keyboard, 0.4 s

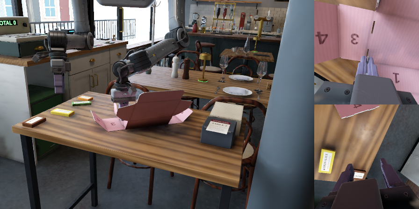R -383 331 1029, 7 96 -28, 24 -29 -93, 66. L -122 439 1033, 3 100 -8, 93 0 36, 5. Camera 1305, 2 34 94, 100 -5 0

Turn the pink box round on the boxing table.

L> r2 s1 i2 j1 z32
